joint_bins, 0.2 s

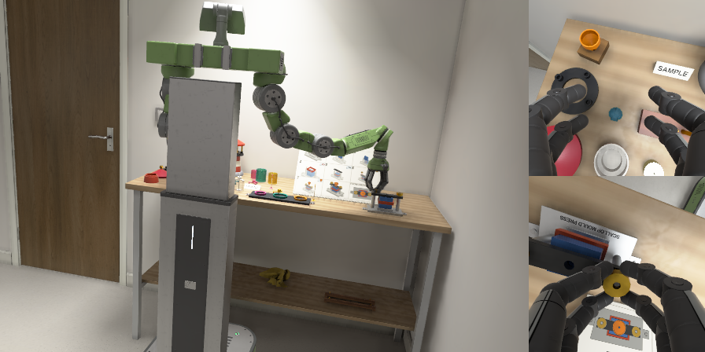R joints 61 29 36 42 52 -137 -120, 351 -679 101, 0 0 -100, -36 93 0, 6, tips 19 -11 147, 18 11 147, -18 11 148, -18 -12 147. L joints 15 -30 85 59 29 -97 118, 568 330 149, 52 15 -84, 24 -97 -3, 64, tips 18 40 147, 18 -40 146, -18 -40 146, -18 40 147. Torso joints 797. Base. Camera -1554 -535 544, 96 19 -22, 21 -97 8

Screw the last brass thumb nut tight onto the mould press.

128 128 128 128 128 128 128 0 128 130 127 128 124 126 128 124 125 128 131 126 128 128 128 128 128 128 128 131 128 128 128 128 128 128 128 128 128 128 128 128 128 128 128 128
